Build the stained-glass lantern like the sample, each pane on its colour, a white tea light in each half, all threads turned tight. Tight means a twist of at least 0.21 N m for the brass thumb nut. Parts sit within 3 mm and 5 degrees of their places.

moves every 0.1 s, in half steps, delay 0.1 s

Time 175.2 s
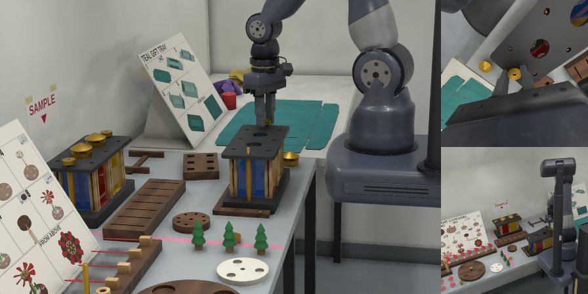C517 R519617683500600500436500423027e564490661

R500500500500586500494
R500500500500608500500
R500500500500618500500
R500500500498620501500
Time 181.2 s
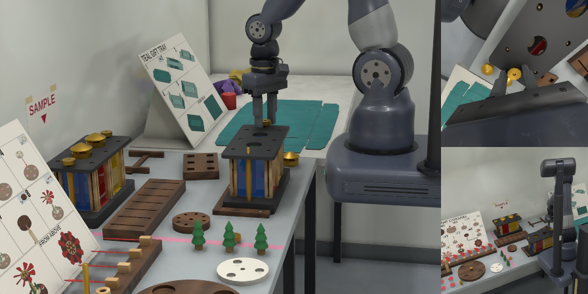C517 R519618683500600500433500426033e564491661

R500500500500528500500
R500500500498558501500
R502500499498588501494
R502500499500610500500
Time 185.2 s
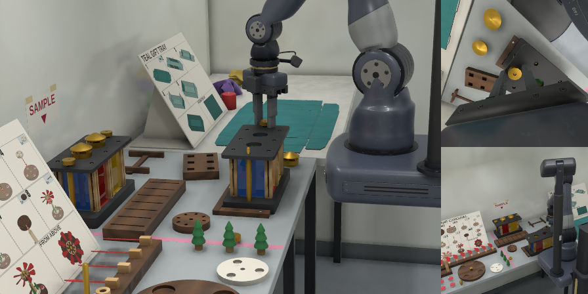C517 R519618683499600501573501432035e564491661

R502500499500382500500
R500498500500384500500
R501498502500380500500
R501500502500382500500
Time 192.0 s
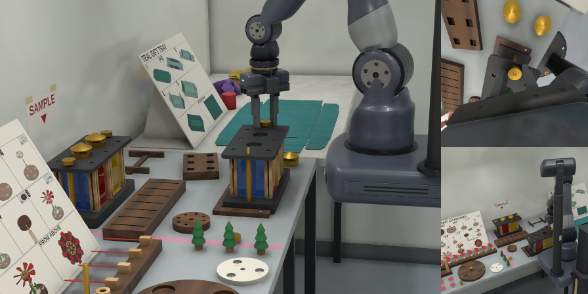C517 R519618683500600500586500551035e563491661

R500498500501384502500
R502500499501386502500
R502500499500384500500
R501500502500384500500
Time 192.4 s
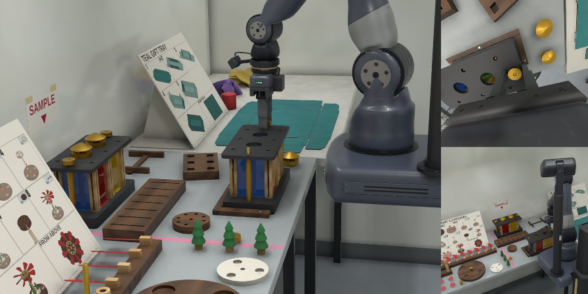C517 R519618683499600500516500599035e564491661

R501500502502384499500
R500500500502384499500
R500498500500384500500
R500498500500384500500
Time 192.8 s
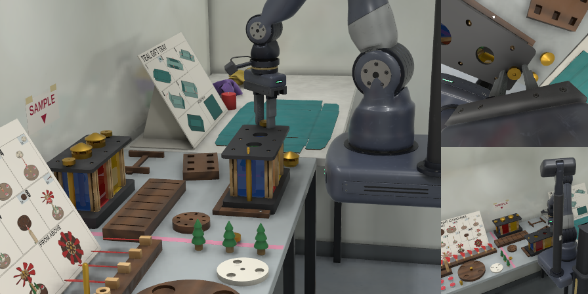C517 R519618683499600501436499577035e563491661

R503500501500384500500
R502500499500382500500
R500500500500386500500
R500500500501388502500
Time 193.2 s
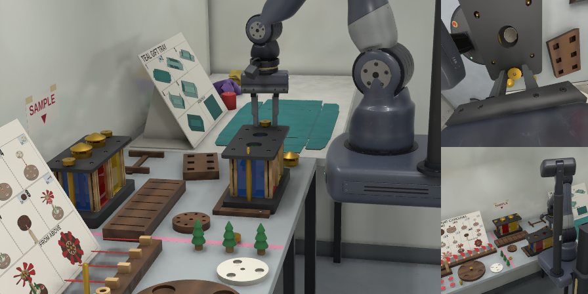C517 R519618683500600500400500500035e563491661

R501500502501402502500
R501500502500426500500
R500498500500454500500
R500498500500482500465
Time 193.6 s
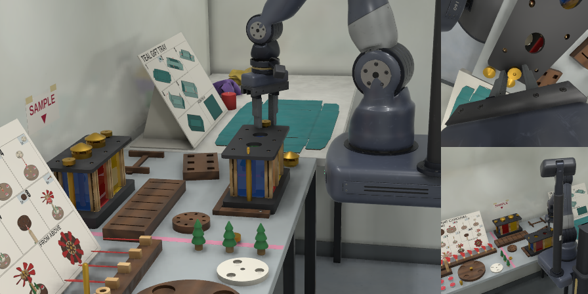C517 R519618683499600500425499434035e563491661

R502500499500496500500
hold
hold
R500500500500506500500
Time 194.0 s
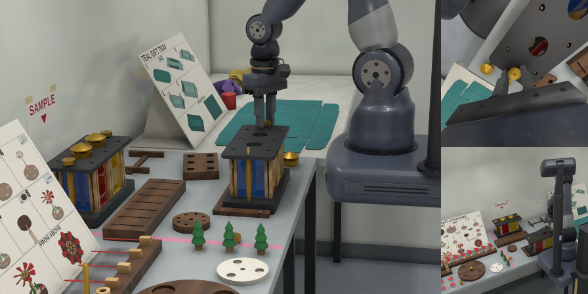C517 R519618683499600500431500428027e564491661

R500500500500532500500
R500500500500562500500
R500500500500590500500
R500500500500606500500
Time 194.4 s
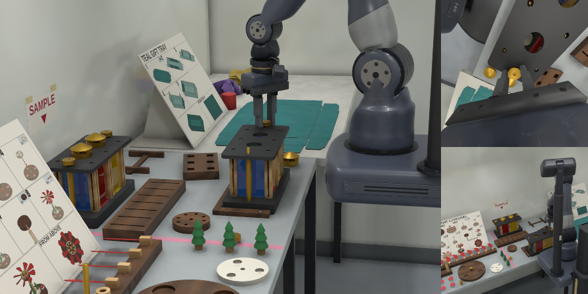C517 R519618683499600500415500447026e564491661

R500500500500614500500
R500500500500618500500
R500500500498616501500
R500500500498616501500
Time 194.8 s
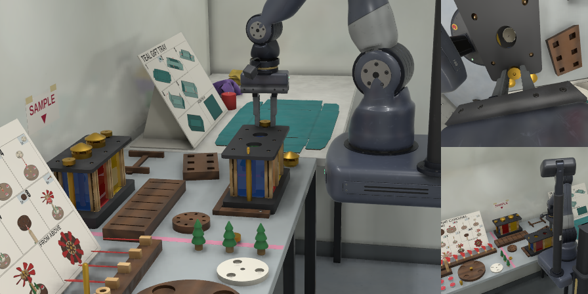C517 R519618683499600501403499526026e564491661

R500500500500616500500
R500500500500616500500
R500500500498618501500
R500500500498616501500
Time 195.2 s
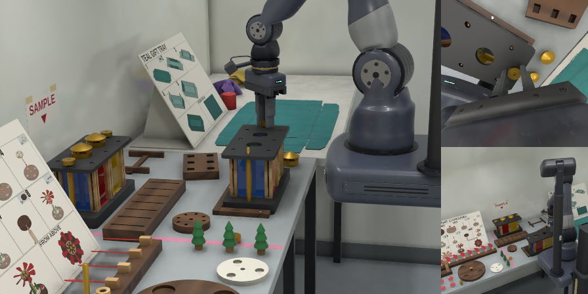C517 R519618683499600501457499590026e564491661

R500500500498614501500
R500500500498616501500
R500500500498616501500
R500500500498614501500
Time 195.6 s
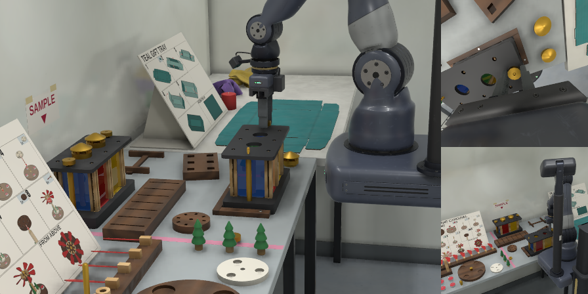C517 R519618683499600501542500591026e564491661

R500500500498616501500
R500500500498618501500
R500500500498616501500
R501500502500614500500
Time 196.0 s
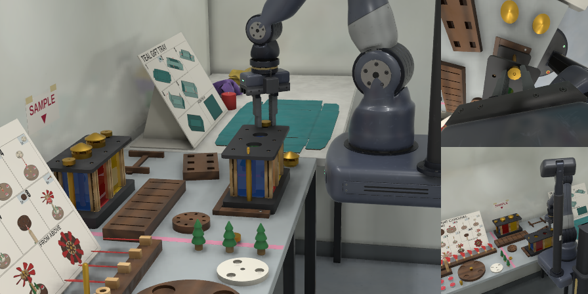C517 R519618683500600500596500527026e563491661

R501500502500602500500
R501500502500586500500
R501500502500574500500
R501500502500560500500
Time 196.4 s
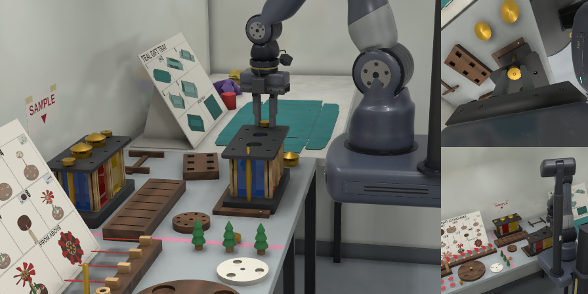C517 R519618683499600500588501453026e563491661

R501500502500550500500
R501500502500538500500
R501500502500522500500
hold
